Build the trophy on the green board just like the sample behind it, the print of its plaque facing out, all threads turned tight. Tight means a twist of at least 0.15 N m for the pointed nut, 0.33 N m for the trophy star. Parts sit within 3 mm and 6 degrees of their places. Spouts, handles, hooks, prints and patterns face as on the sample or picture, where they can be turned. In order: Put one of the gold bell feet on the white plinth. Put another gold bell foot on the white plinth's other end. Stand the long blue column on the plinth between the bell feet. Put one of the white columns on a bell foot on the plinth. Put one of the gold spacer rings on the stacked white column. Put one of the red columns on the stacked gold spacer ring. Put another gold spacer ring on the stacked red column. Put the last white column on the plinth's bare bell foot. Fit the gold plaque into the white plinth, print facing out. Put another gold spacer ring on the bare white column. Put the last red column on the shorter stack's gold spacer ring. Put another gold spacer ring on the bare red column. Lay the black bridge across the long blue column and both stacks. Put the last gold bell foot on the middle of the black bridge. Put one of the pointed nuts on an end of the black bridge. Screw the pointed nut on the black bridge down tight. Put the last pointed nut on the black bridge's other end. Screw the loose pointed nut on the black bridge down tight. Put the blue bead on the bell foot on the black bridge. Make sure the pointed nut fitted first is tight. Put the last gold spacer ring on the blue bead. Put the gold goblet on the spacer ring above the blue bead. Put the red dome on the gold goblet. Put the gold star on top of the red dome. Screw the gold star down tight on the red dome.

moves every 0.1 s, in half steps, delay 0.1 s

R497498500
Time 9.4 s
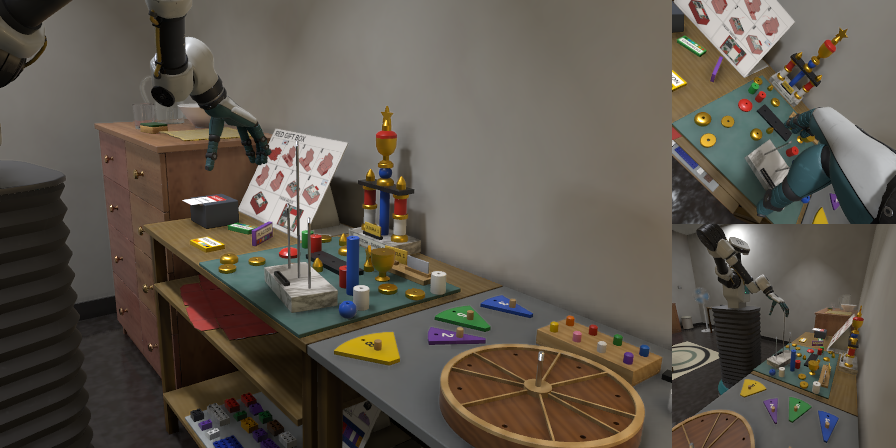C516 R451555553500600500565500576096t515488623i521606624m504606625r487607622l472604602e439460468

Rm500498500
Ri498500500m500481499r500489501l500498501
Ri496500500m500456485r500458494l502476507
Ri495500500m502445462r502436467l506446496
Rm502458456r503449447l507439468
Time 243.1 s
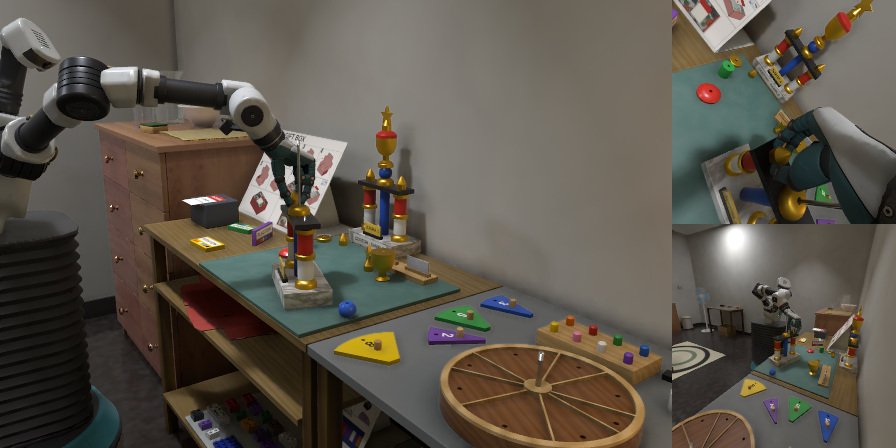C516 R481578565512599490565500576016t514531625i525564626m507561626r490540562l479539556e382518543

R494498500500512500500i498491497r500500497l500500498
R494496500500520500500m500495498l500500498
R494496500499522499500t502514496r500501497l500501498
R497496500499526499500l500501498
R496496502500526500500
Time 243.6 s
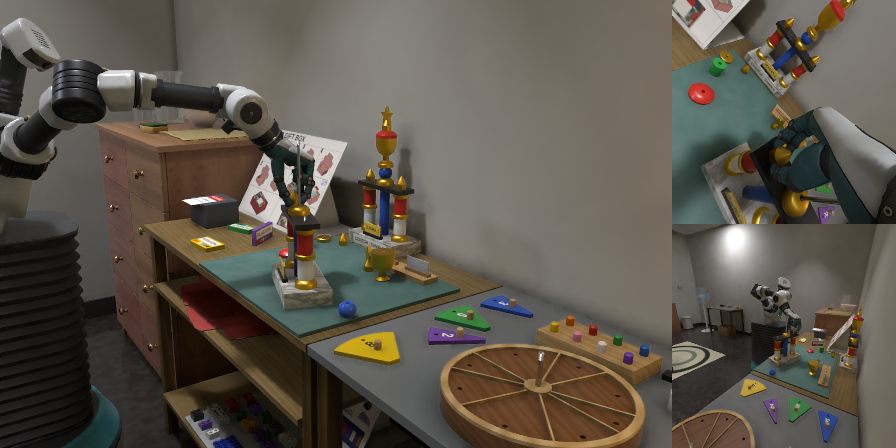C516 R481578565510599488575500566016t515531625i524564626m506561625r491540558l479540552e380520538

R496496502500530500500m500494498r499501499l500501499
R496496502500534500500
R497496500500540497500t502515496r499502499l500501499
R497496500500544497500i498491497
R497496500500552500500t501516495
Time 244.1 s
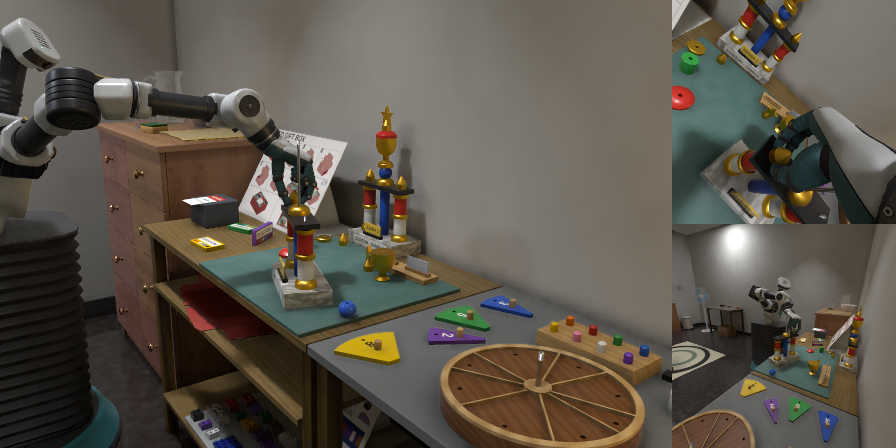C516 R481578565507599486590500543016t515531625i524564626m506560625r490542556l478542551e379524534

R499496501500562500500
R499496501500570500500
R499498501501574499500
R500496500500572500500
R500496500500568500500
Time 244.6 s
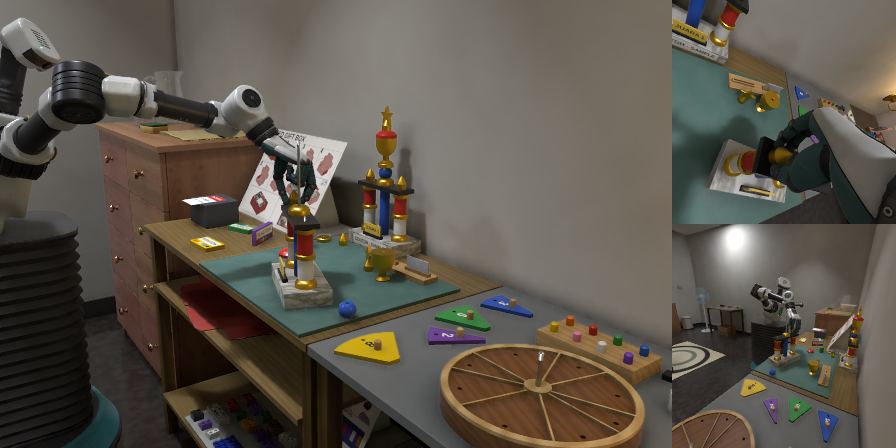C516 R481578565498599485599500490016t514530625i524563625m506560625r490543556l478542551e383517544

R500496500500562500500
R500496497501556499500
R500496497500552500500t504517495i499493498
R500496497500548500500
R499496499500546500500
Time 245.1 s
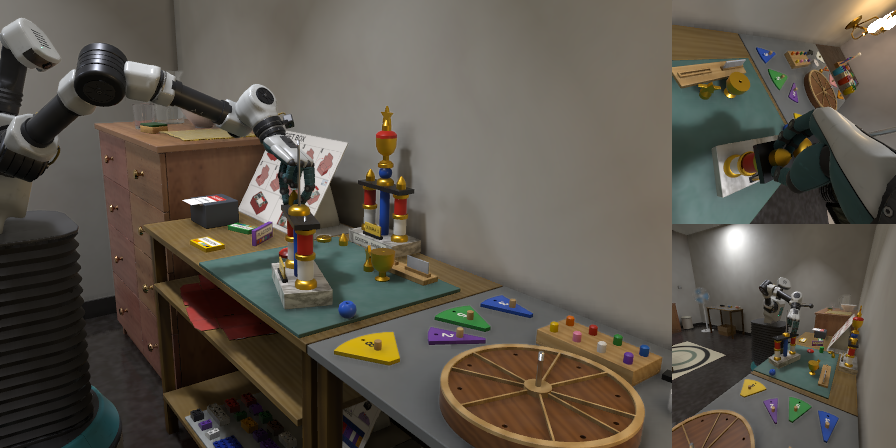C516 R481578565491599487583500444016t513530625i524562625m506559625r490543556l478542551e388511561

R499496499500544500500
R500496497500542500500
R500496497500538500500t505518495
R499494499500524500500
hold
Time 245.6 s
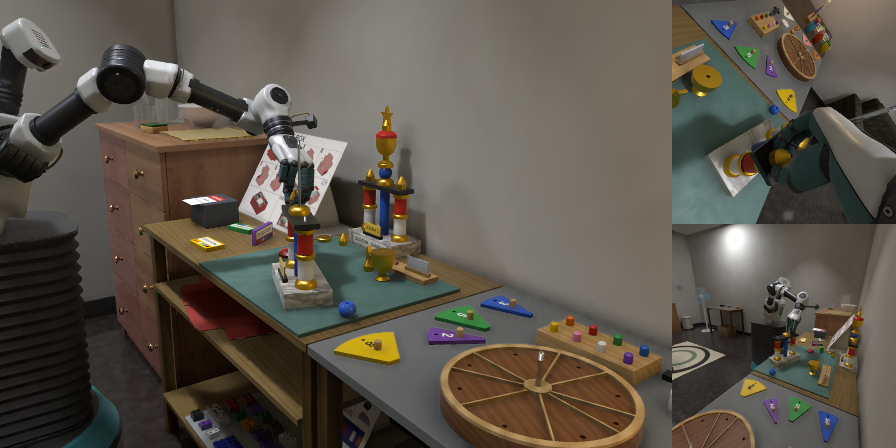C516 R482578565487599490559500419016t513530625i524562625m506559625r490543556l478542551e392513573

hold
R497496497t504514496i499495499m500497498
R497498497t501505499i500498500m500499500
R497496497t500499500i500501500m500501500
R496490499501498499500t500497500i500503500m500503500
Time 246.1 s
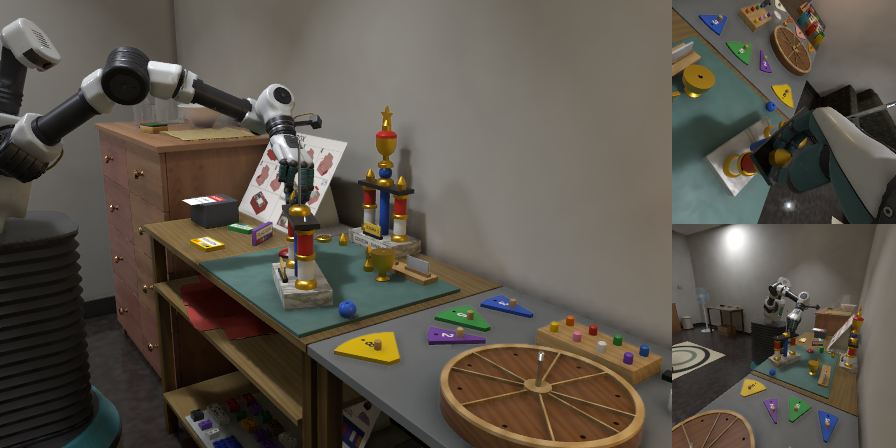C516 R482578565487599490558500418018t513528625i525562626m506560625r490543556l478542551e393513574

R494472500503490500500t500496500i500505500m500505500
R492452500503480500500t501493499i500509500m500511500r500500503l500499504
R485436502501468501500t501495499i500506500m500509500r500499504l500499503
R480432504503462503500t501497500i499504500r500498507l501498506
R478434506503460503500t501500500r500499504l500500503
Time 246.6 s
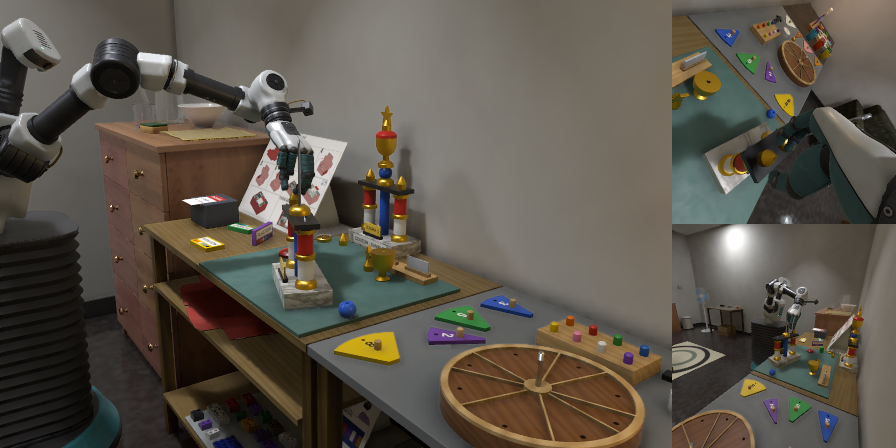C516 R480567565488599490572501431034t514521624i524571625m506571625r490541560l478540554e387507567

R478442506502462504500r500501503l500500503
R478450506500462503500r500500502l500500502
R482456505500460503500r500500502
R483462501502460504500
R486466498502460504500r500500501l501500501
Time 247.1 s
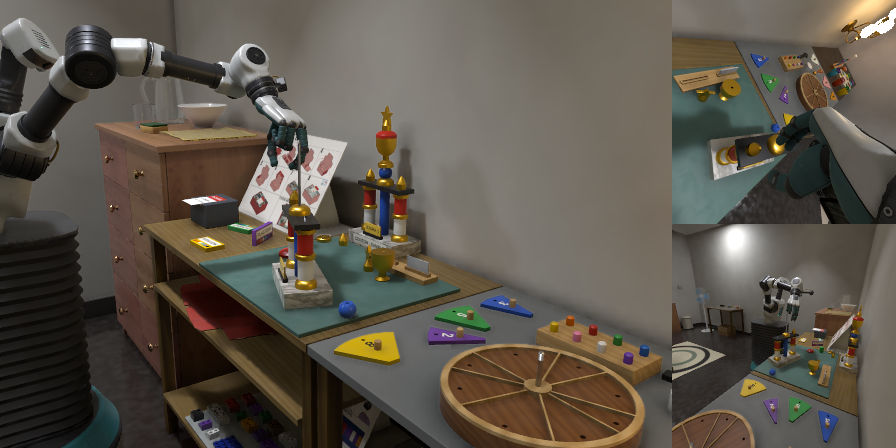C516 R476556566489598487591504458034t515522624i523571625m506571625r490541564l478540558e379503557

R487468496502462504500r500499501
R489472495500462503500
R489472495500462503500r500499501l500499501
R489476495500460503500
R487476493500460503500
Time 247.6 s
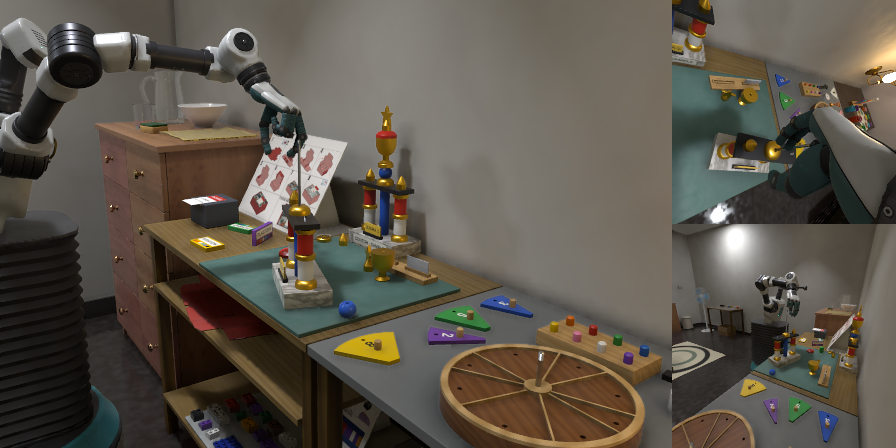C516 R474550565491598484599507490034t515522624i523571625m506571625r490540566l478539559e375503550

R487478493500460503500
R487478493500462503500
R489482495502462504500
R489482495502462504500
R489482495500460503500
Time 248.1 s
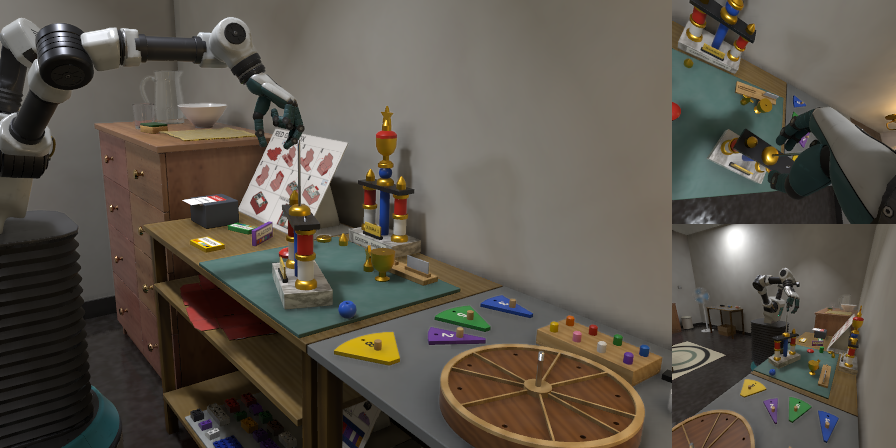C516 R472546563494598482597510523034t515522624i523571625m506571625r490540566l478539560e373503547

R487480493499460501500
R488480492499460501500
R488480492500462503500
R488482492499462504500
R489484495497466503500
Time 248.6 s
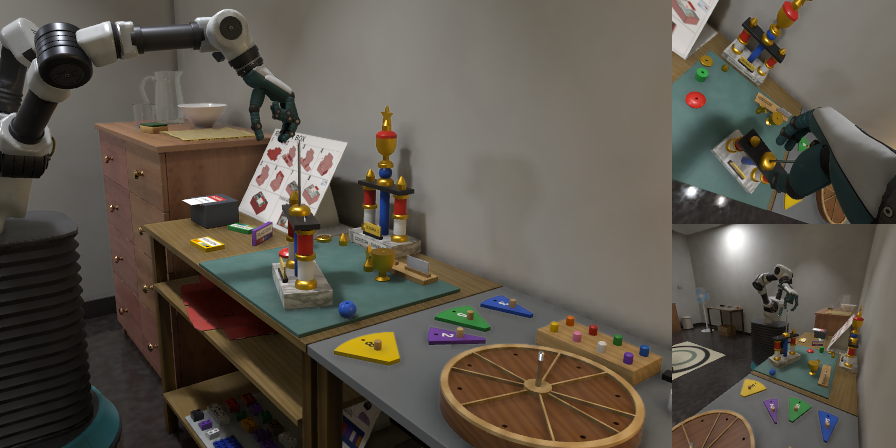C516 R470542561498598480584513553034t515522624i523571625m506571625r490540566l478539560e373503548

R490488496499472501500
R493492499500482500500
R494494500
hold
hold
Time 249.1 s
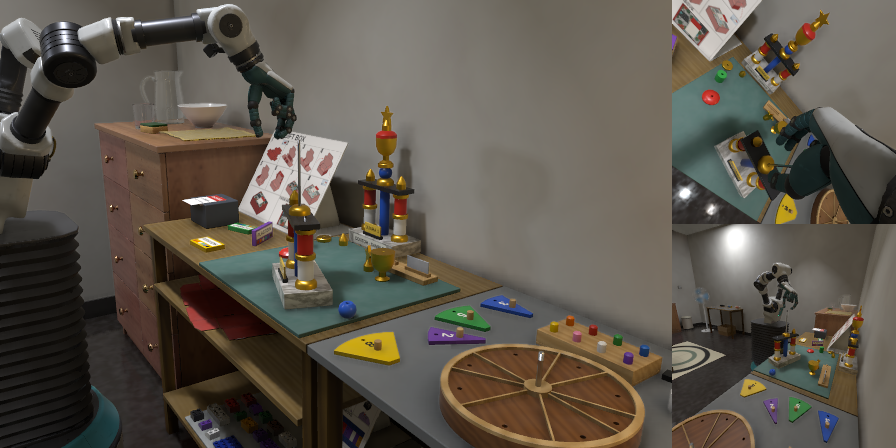C516 R470541561500598479576513564034t515522624i523571625m506571625r490540566l478539560e374503549

B501496503
B504485512
B508471524
B512458534
B514452538
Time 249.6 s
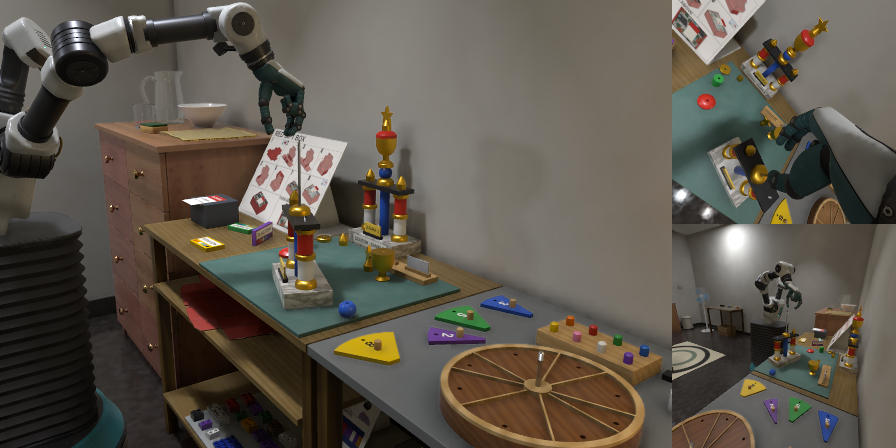C516 R480541566502598479572513568034t515522624i523571625m506571625r490540566l478539560e387503549

B514454537
B511463531
B507476520
hold
hold
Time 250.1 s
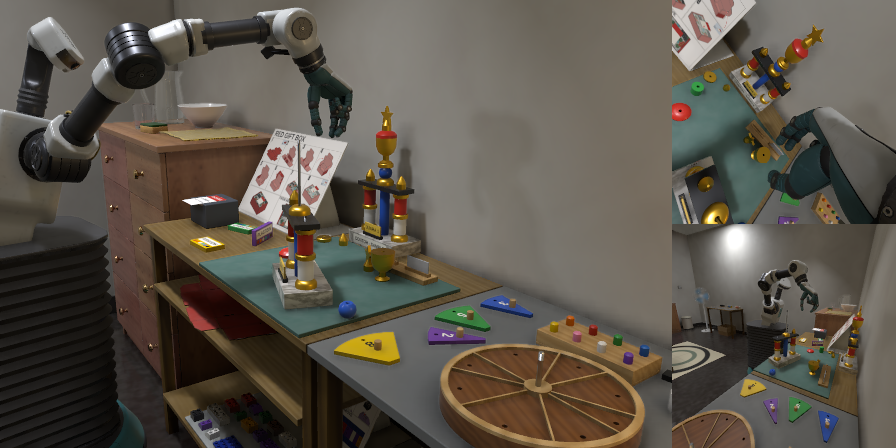C516 R499541574503598479565514575034t515522624i523571625m506571625r490540566l478539560e404502548

hold
hold
hold
hold
hold
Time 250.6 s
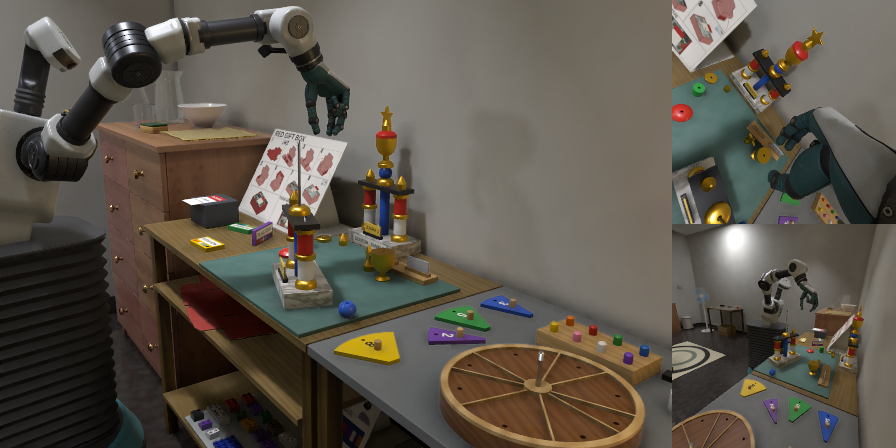C516 R498541574503598480565514575034t515522624i523571625m506571625r490540566l478539560e405503548

hold
hold
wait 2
R496496499
R496494499e504508507
R494492500e505516513
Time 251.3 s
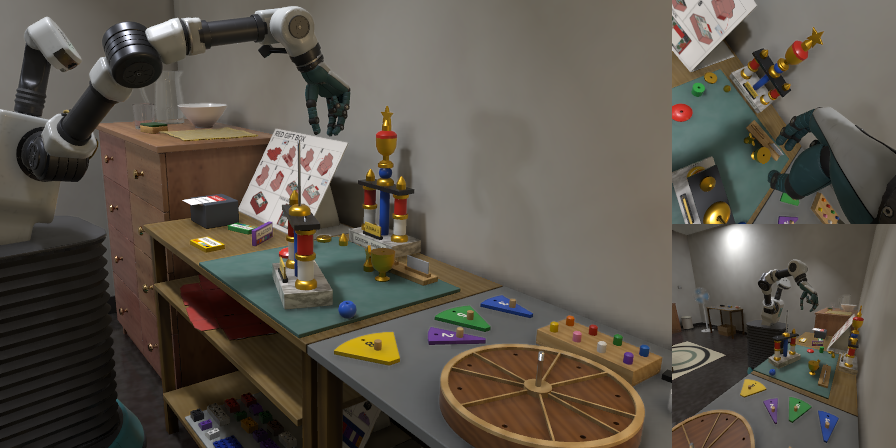C516 R498541574503598479565513575034t515522624i523571625m506571625r490540566l478539560e405503548

R494494500e506526520
Re507532525
Re510538531
Re511538532
R494494500e512538534
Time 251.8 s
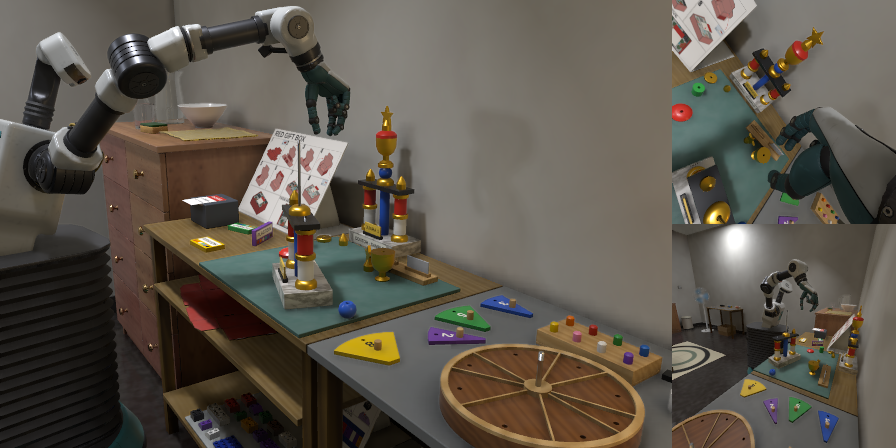C516 R498541574503598479565514575034t515522624i523571625m506571625r490540566l478539560e406510554

R494496500e512532528
Re514526524
hold
R496496499
hold
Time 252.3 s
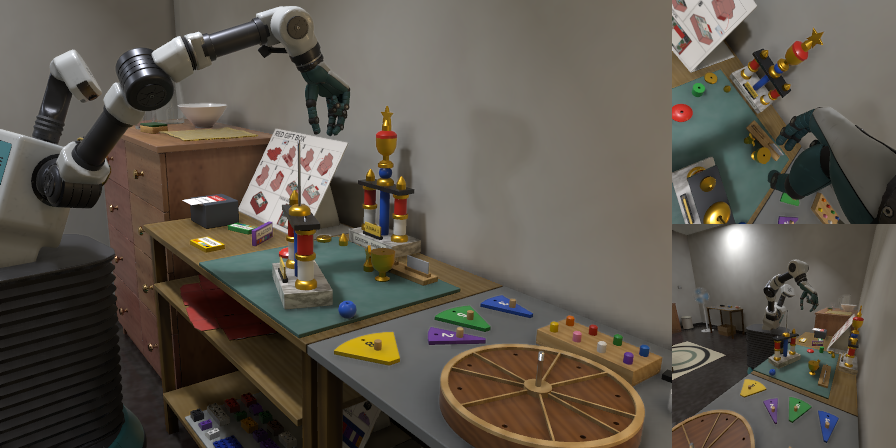C516 R498540574503598480565513575034t515522624i523571625m506571625r490540566l478539560e406514557

hold
hold
R493502502500488500500t500496500i500504500m500504500
R487504502499476501500
R483506501497468500500
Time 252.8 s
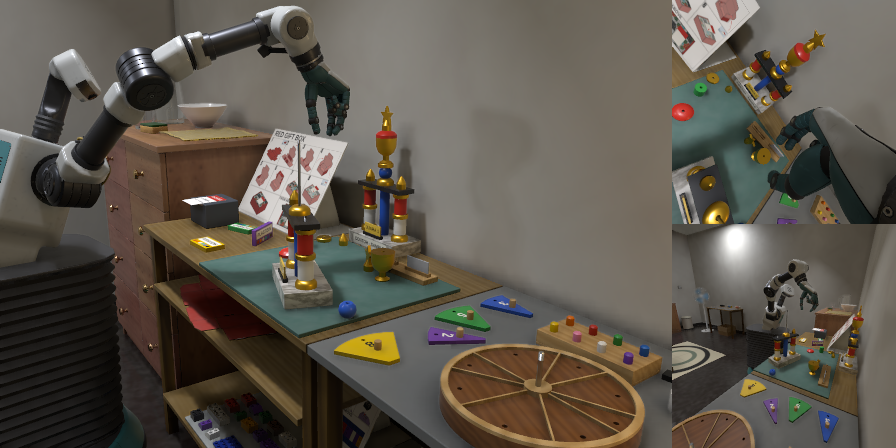C516 R497541574505598480560514579040t515519624i523574625m506574625r490540566l478539560e407514558

R482508502497464500500
R480510501497460500500
R479512502496460502500
R477514501496460502500
R477512498494460500500
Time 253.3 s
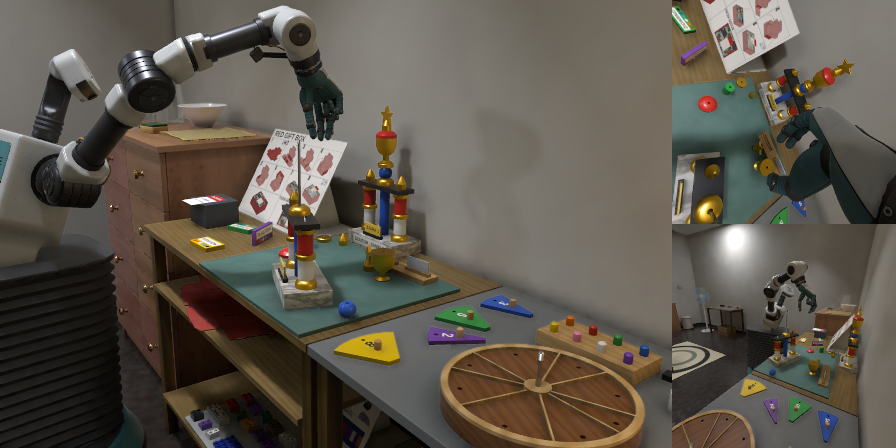C516 R494544575511597479531517593042t514518624i523575625m506575625r490540566l478539560e408515557

R477514495496460499500
R476514497496460499500
R476516497496460499500
R477516495497460497500
R477516492497460497500
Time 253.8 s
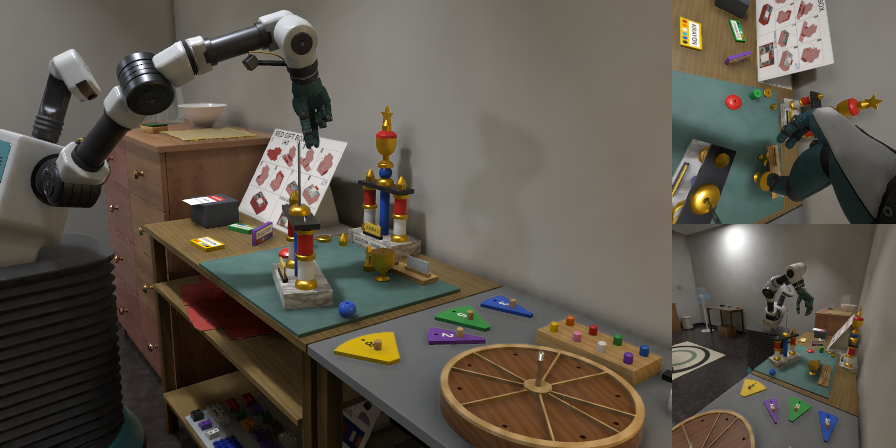C516 R489548574519596480498520598042t514518624i523575625m506575625r490540566l478539560e408516554

R478516491497462497500
R480516492497462497500
R480518492497460497500
R483516492496460499500
R483514492496460499500
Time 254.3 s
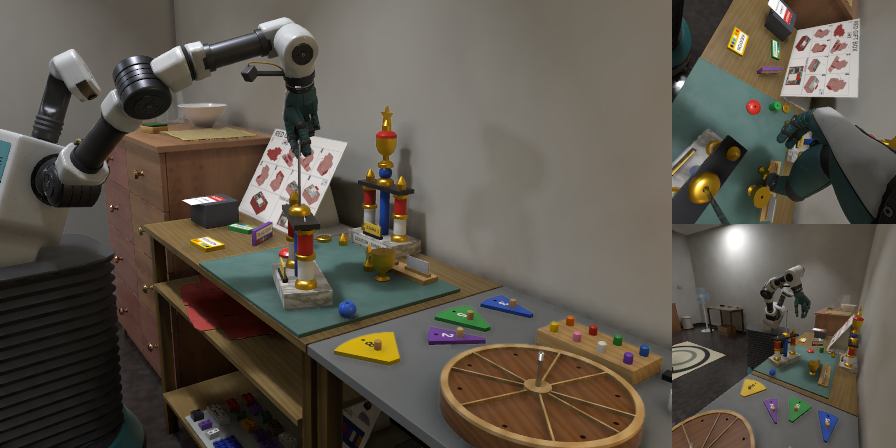C516 R486553572527595486466523591042t514518624i523575625m506575625r490540566l478539560e408518551

R484514493496460499500
R487514493497460497500
R490514493497460497500
R490512493497462500500
R490512493497460500500
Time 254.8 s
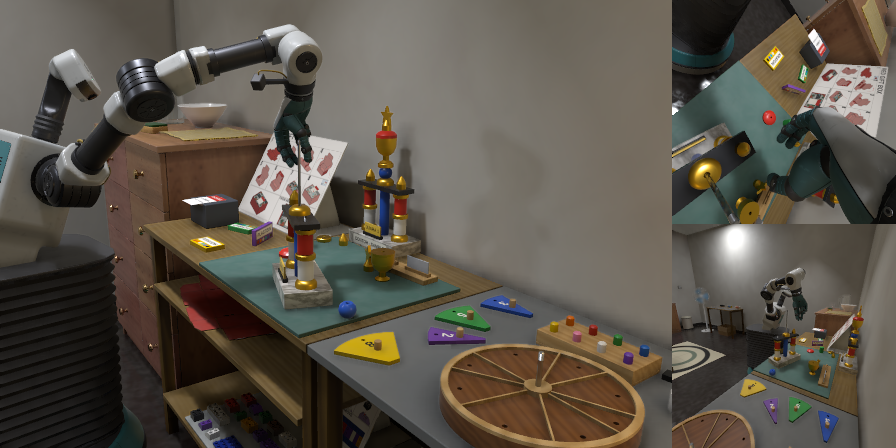C516 R484557570532594493438526574042t514518624i523575625m506575625r490540566l478539560e409519551

R490512493496460499500
R490512493497460497500
R491512492496462499500
R491512492496462499500
R491514492494460497500
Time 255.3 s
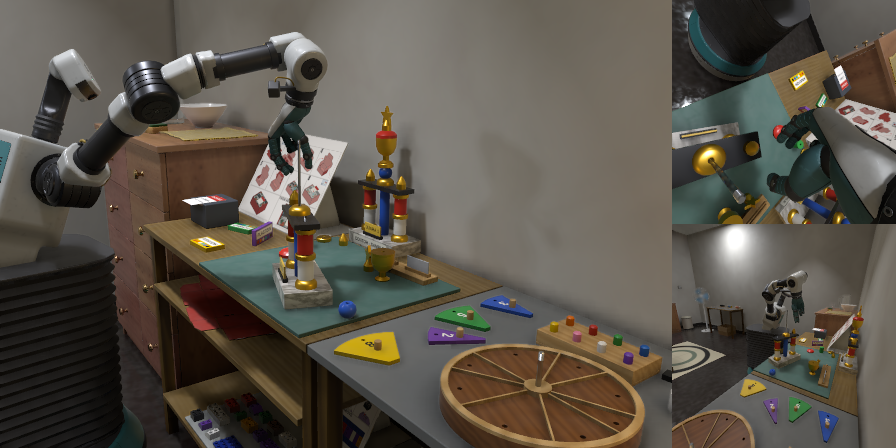C516 R483561569534594502418529549042t514518624i523575625m506575625r490540566l478539560e411520553

R490514490496460496500
R491514489497460497500
R491514489497460497500
R491516489497460497500
R492516488497460497500
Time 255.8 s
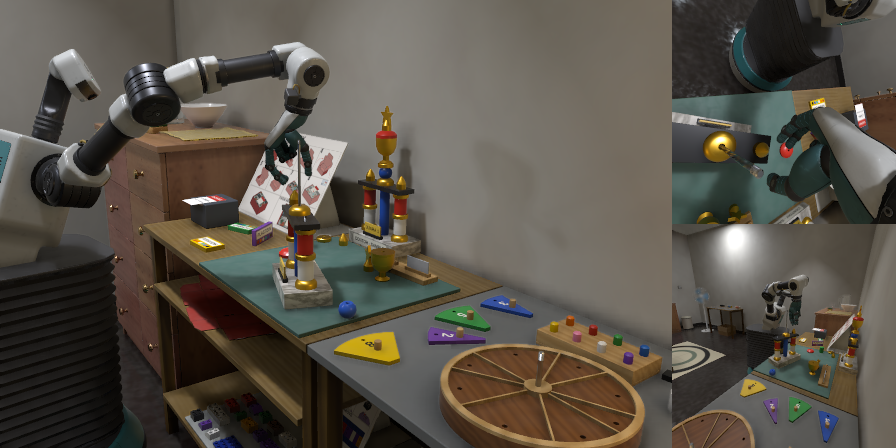C516 R482565567534593511407532517042t514518624i523575625m506575625r490540566l478539560e411522551

R494514489497462497500
R495512490497466497500
R497508492497472497500
R497504494499482499500
hold
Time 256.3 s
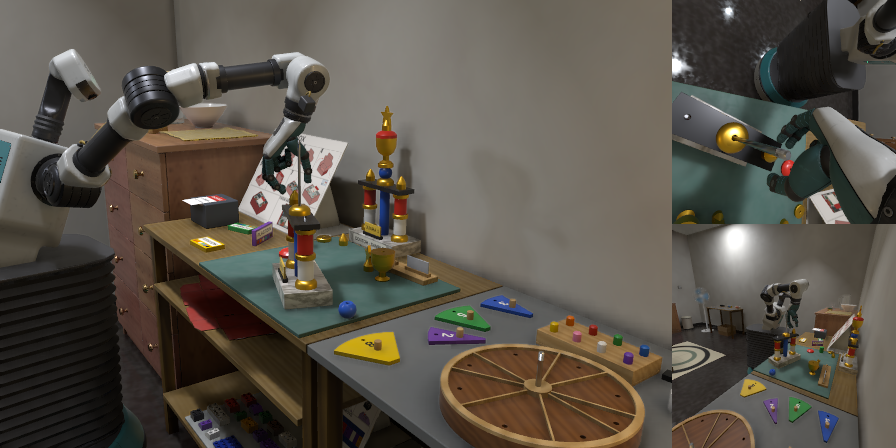C516 R481569564532593518406534492042t514518624i523575625m506575625r490540566l478539560e411523550

hold
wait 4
R497496500
hold
hold
hold
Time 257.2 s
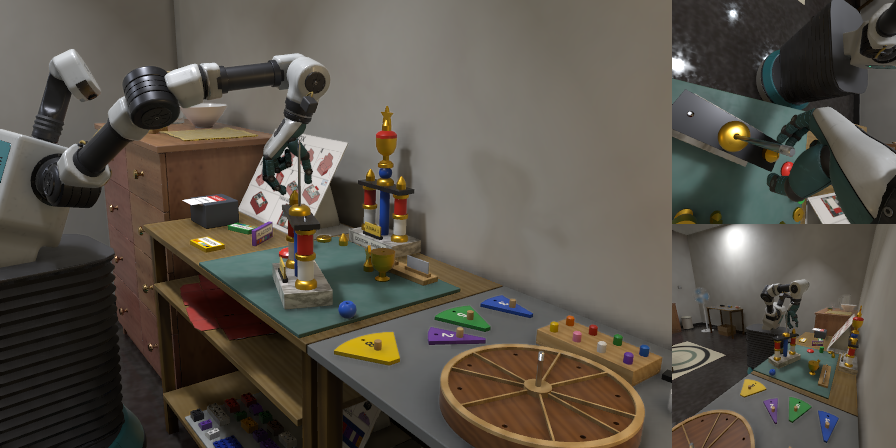C516 R482569565532593518406534491042t514518624i523575625m506575625r490540566l478539560e412523550

R497506503t501506500i500495500m500495500
R499518507
R497528506i500495500
R497528503t500504500i500495500m500495500
R496520499t500504500i500495500
R496512499i500499500m500495500
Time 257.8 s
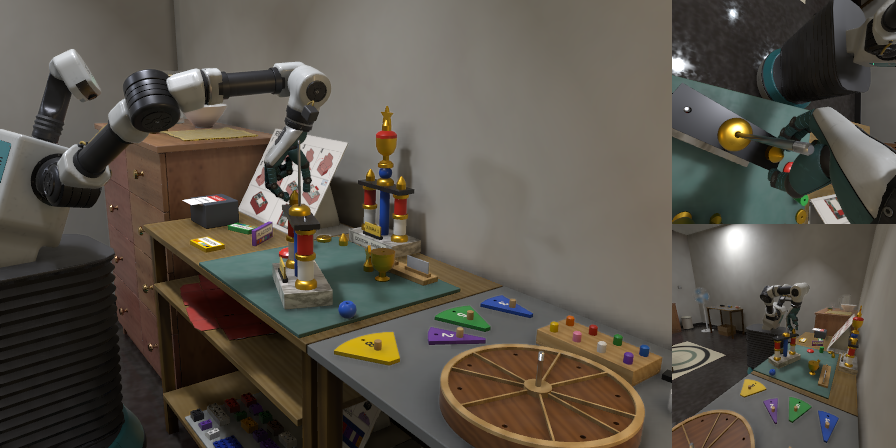C516 R482574565532593518406534491029t515525624i524569626m506569625r490540566l478539560e412525548

Rt500504500m500495500
R497502500500504500500t500504500i500501500m500495500
R496498502500522500500t500504500m500501500
R497500503501546499500t500504500
R497500506501570499500t500504500
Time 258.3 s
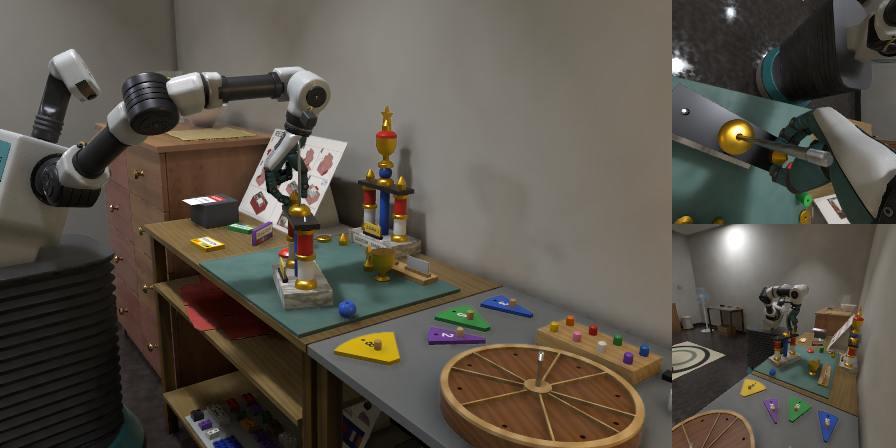C516 R482576565533593515406534500022t515530624i524569626m506566625r490540566l478539560e412526545

R495498506499582499500t499504500
R495496506500586500500t499500500i500499500
R496496507500584500500t501504498i500496499m500497499l501500499
R497496506500580500500t502509497i499493498m500495498r500500497l501501498
R496496504500576500500i499495499m500496499l501501497
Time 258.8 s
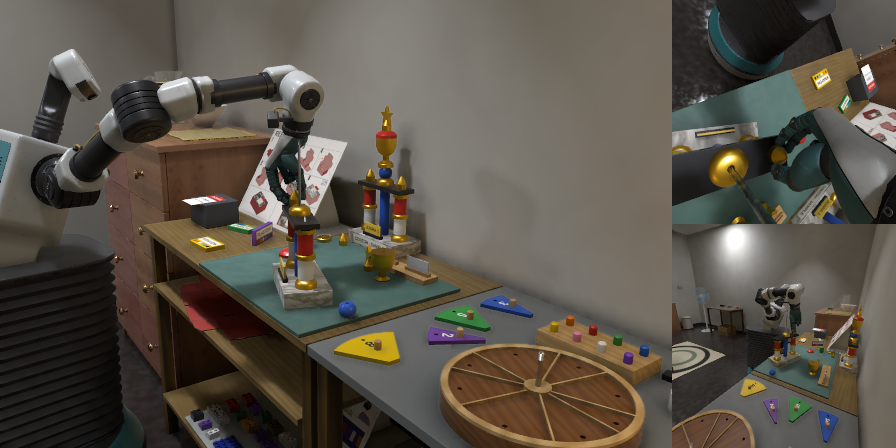C516 R482576566536593491426534558019t514532624i524568625m506566625r490540566l479539559e409530537

R496496504501572499500t501505499i499497500m500499500r500500497
R497496506501570499500r500500497l500500498
R499496504500568500500t502507498i500497499r500500497l500500498
R499496504500568500500t502509498m500499500l500500498
R499496504500568500500t503511497i499496499m500498499r500500497l501501498
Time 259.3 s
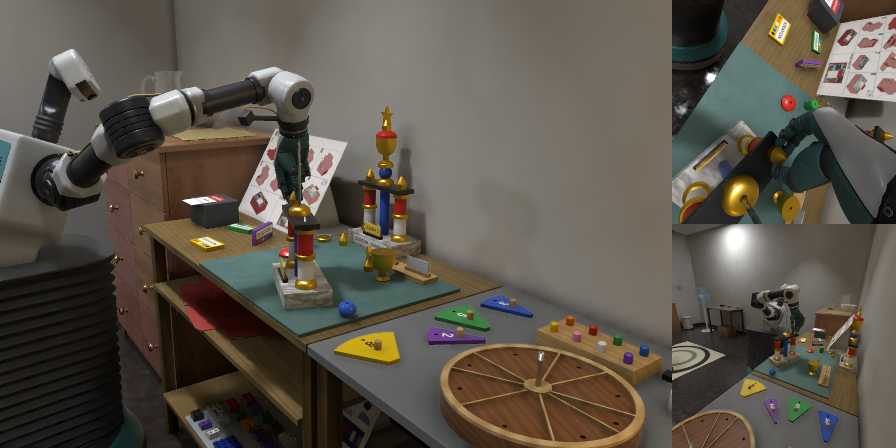C516 R482576566524593472472534590018t514532624i524567625m506564624r490540561l479540555e408537529

R499496504500570500500t503512497l501501498
R500496503499574499500t503513496i499496499m500498499r500501497l500501498
R502496504499578499500l500500498
R502496504500584500500l500501498
R502496504500590500500r500501499
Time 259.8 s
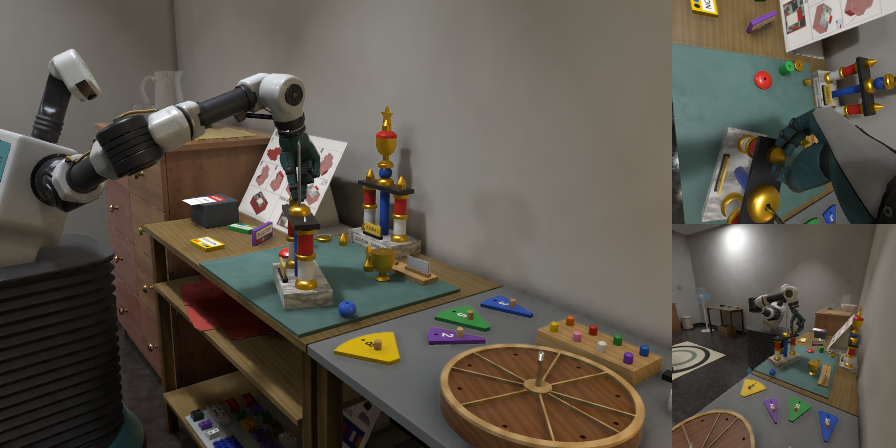C516 R482576566504593463530535589017t513532624i524566625m506562624r490541557l479541552e408545526

R503496503500596500500t504514496l500501499
R501496501499592499500r500501499
R500496500499562499500r499501499
R500496500499528499500
Rt505514496r500501499
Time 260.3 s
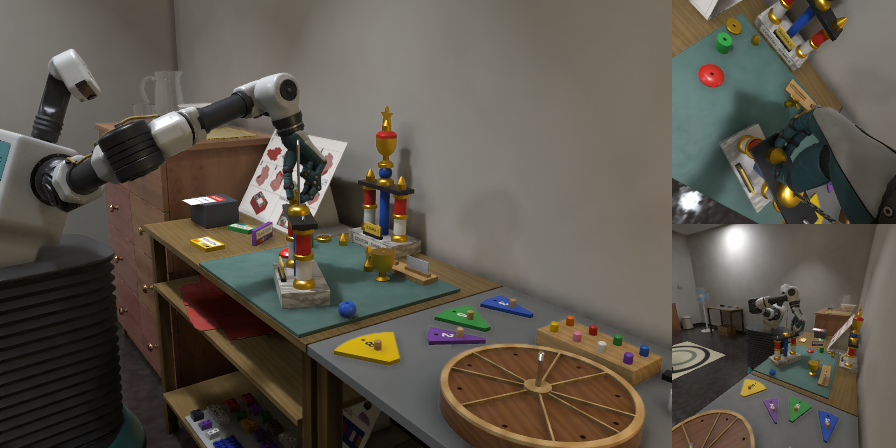C516 R482576566481593468578534552017t513532624i524566625m506562624r490542556l478542551e409545526

hold
Rr500501500
R499496501500520500500
R500496500500556500500
R500496497500584500500
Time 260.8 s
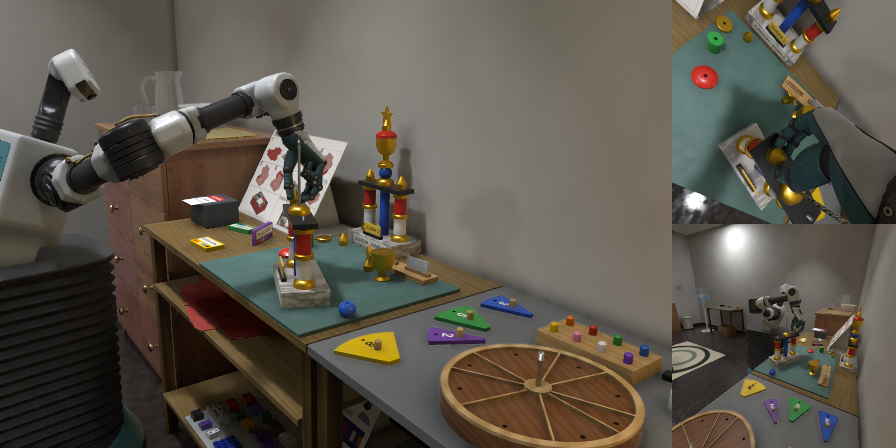C516 R483576566478593470583534545016t513532624i524566625m506562624r490543556l478542551e409544527

R501496496499598501500
R501496496499596501500
R501496496497590500500t506514496
R500496497499568499500t506513496m500498499
R499498499499536499500
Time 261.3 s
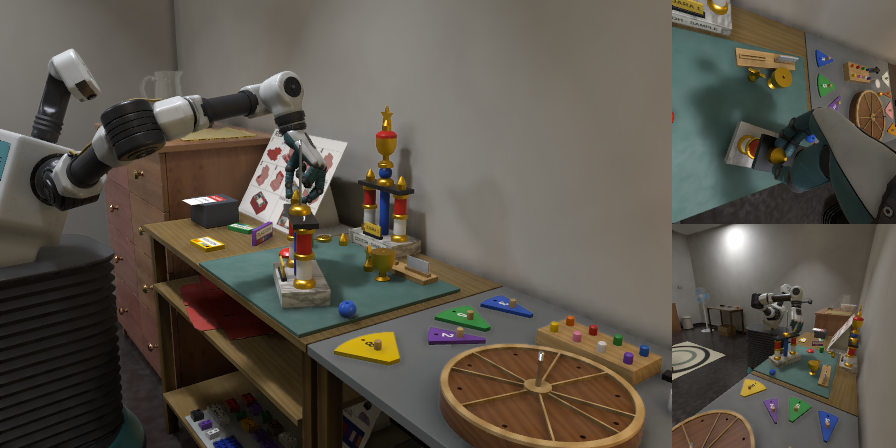C516 R483576566463593494591534475016t513532624i524566625m506562624r490543556l478542551e409534533

R499498499
hold
hold
R496498499t503506499i500498500m500499500
R493498499500496500500t499500500i500499500m500500501
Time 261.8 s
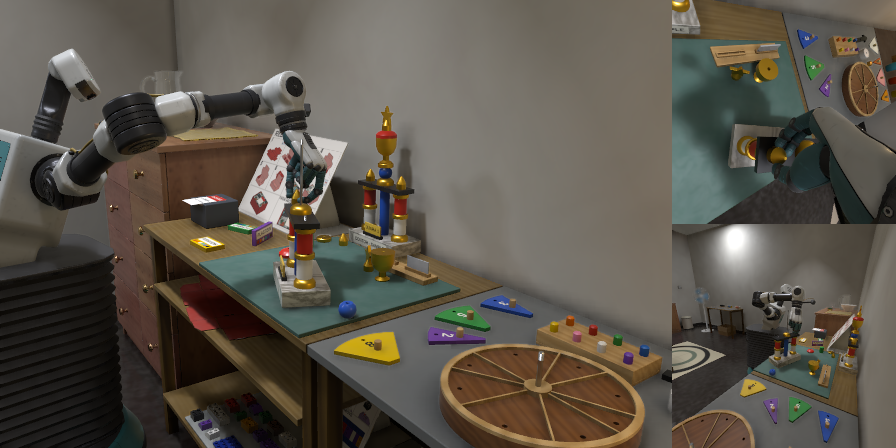C516 R483576566463593497588534466016t513533624i524566625m506562623r490543556l478542551e409534533

R494498500500474500500t500498500i500502500m500502500
R497498503500446500500t501497500i500505500m500505500
R499496504499414501500t502493499i500506500m500508500r500499502l500499501
R495496506499394501500t502493499i500502500m500505501r500500504l501497503
R492496506500384500500t502495499m500503501r500499503l500499504
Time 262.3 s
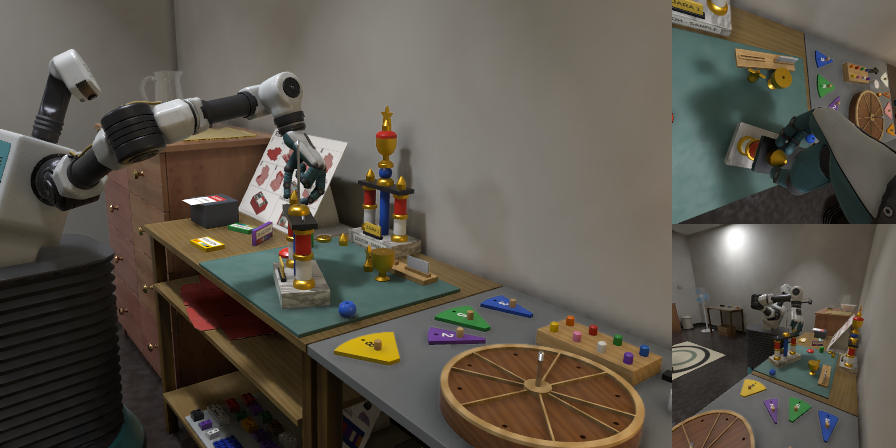C516 R483576566467593482594534504028t514526624i524571625m506568624r490542557l478541551e409540528

R490498505501384501500t501499500m500501501r500498506l500499503
R492496503500384500500l500501504
R492496503500384500500r500500503l501499505
R490496502500386500500r500500502
R489496500500386500500r500500502
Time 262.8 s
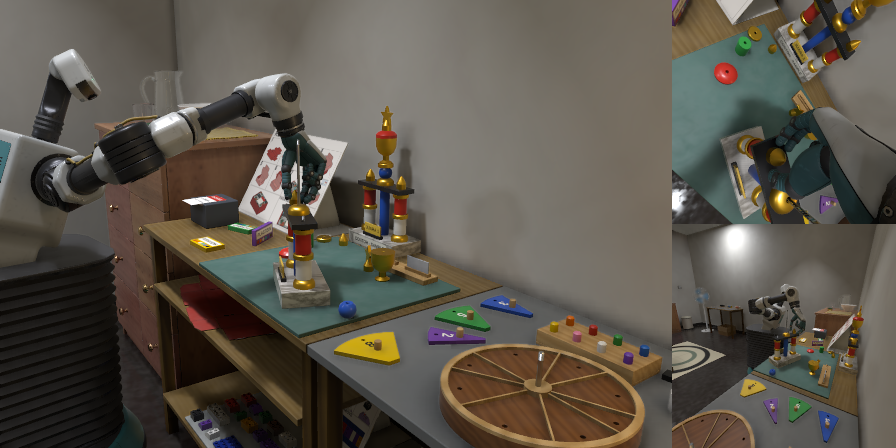C516 R483576566495593463549535580032t515523624i524570625m506570625r490541563l479540558e408545526

R489496498500390500500
R489496498500394500500r500500502
R490496496500396500500
R490496496500398500500
R491498495500394500500
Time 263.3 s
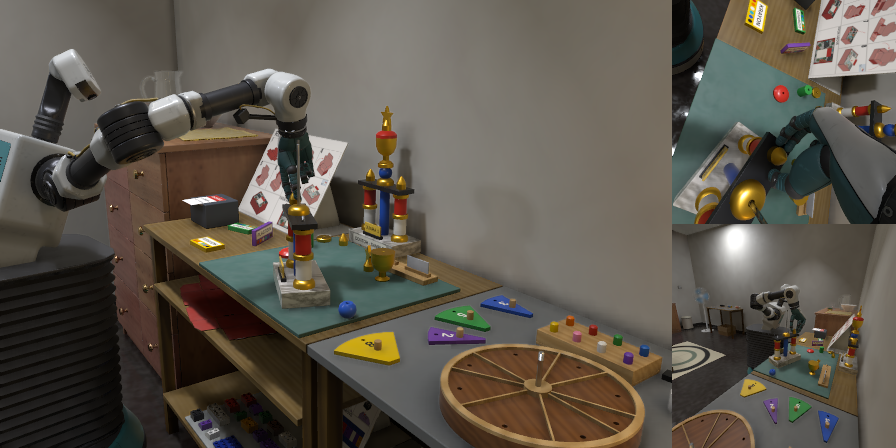C516 R482576566526593473467535588032t515523624i524570625m506570625r490541566l479539559e408534532

R494498495501396501500
R496498496503428500500
R496496499501466499500
R496496499500492500500
R496496499
